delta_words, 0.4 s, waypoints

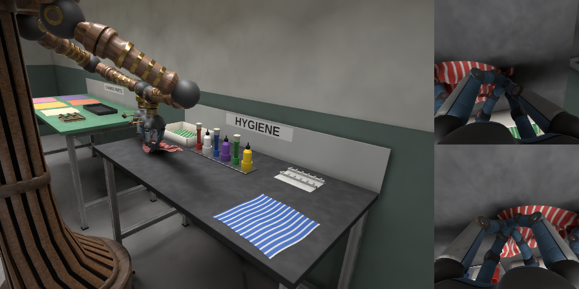R -324 488 1329, 0 100 0, 29 0 96, 12, tips 0 -8 176, 15 -1 170, 2 23 173, 2 4 175. L -410 489 1487, 1 100 0, -96 0 28, 0, tips 0 -2 178, 14 -1 169, 2 -14 170, -10 -8 183. Base. Camera 529, 1 33 94, 100 -2 0

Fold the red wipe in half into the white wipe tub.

R right 2 up 28 away 1 ccw 1 close 12t500524482i480502485m498471480r533496469 L up 28 away 3 ccw 1t500471478i483501488m497519487r555509457
